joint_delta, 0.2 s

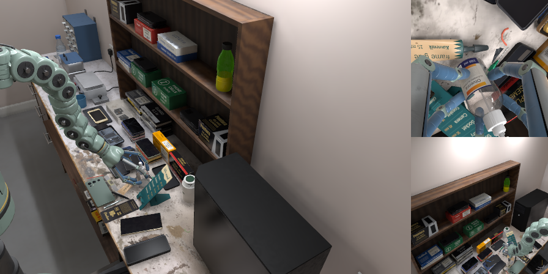R joints -8 34 -7 18 58 -14 -8, 611 6 60, 58 -33 -74, 64 -37 67, 59, tips 0 -34 191, 28 -9 191, 22 31 190, -21 28 191, -26 -9 191. Torso joints 383. Camera 245 -970 1059, 46 65 -61, 83 -56 4

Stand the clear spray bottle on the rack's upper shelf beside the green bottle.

R500500500500500500500485t500510497i482506494m491488497r510486495l517505494
